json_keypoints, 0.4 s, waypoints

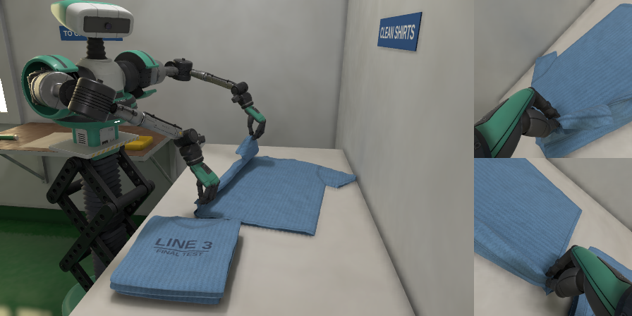R 453 -32 58, -26 -2 -97, 96 9 -26, 0, tips 14 38 125, 21 50 126, 3 49 124, -12 47 121, -28 49 109. L 447 457 153, -16 -2 -99, -98 -8 16, 0, tips 14 -42 124, 21 -51 126, 6 -52 127, -12 -47 122, -28 -49 109. Base. Camera 995 -1014 589, -37 87 -32, 92 39 0
{"right": {"points": [484.1, -29.6, 174.0, 443.5, -33.2, 60.7, 462.7, -31.5, 55.5], "thumb": [14.2, 38.1, 124.6], "index": [21.4, 50.3, 125.6], "middle": [3.2, 48.7, 124.2], "ring": [-12.5, 46.8, 121.4], "little": [-28.0, 49.3, 109.3]}, "left": {"points": [465.9, 459.4, 271.1, 437.5, 456.4, 154.1, 457.2, 457.9, 151.0], "thumb": [13.8, -41.6, 124.3], "index": [21.4, -51.2, 125.9], "middle": [5.7, -52.3, 126.8], "ring": [-12.4, -47.3, 121.9], "little": [-27.9, -49.4, 109.3]}, "base": [0.0, 0.0, 0.000]}

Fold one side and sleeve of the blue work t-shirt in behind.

{"right": {"points": [505.5, -27.4, 167.0, 458.6, -31.7, 56.2, 477.5, -30.0, 49.9], "thumb": [19.4, 73.8, 106.2], "index": [18.7, 29.6, 115.4], "middle": [4.6, 40.9, 120.2], "ring": [-12.5, 47.2, 121.1], "little": [-27.8, 49.8, 109.3]}, "left": {"points": [526.2, 464.9, 244.6, 494.5, 461.6, 128.5, 514.1, 463.1, 124.8], "thumb": [19.7, -76.6, 105.6], "index": [19.2, -29.7, 115.5], "middle": [5.3, -39.6, 120.4], "little": [-27.8, -49.9, 109.2]}, "base": [-0.1, 0.0, 0.000]}
